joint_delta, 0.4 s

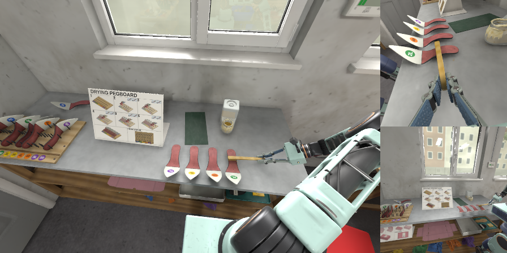R joints 50 72 6 76 31 76 21, 436 -184 44, 3 80 -59, 100 2 9, 13. Torso joints 409. Base. Head 6 49. Camera -2 143 763, 66 7 -75, 10 -99 0

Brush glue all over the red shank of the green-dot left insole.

R511527488425487547509496 B500500500 E499500
